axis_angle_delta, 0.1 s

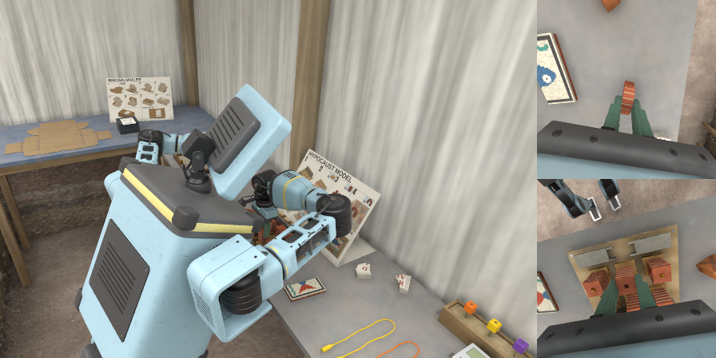R 407 70 934, 1 0 -100, 19 98 0, 29. L 493 410 904, 1 0 -100, -87 49 -1, 18. Base. Camera -292 -731 1738, 58 65 -48, 76 -65 4

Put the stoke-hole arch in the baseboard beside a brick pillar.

right position: 0.0 0.0 -1.2; rotation: 0.08 -0.03 1.00 0.5; gripper: 3.9
left position: 0.0 0.0 -0.7; rotation: -0.22 0.93 -0.29 0.2; gripper: 1.0
base: 0.0 0.0 0.0
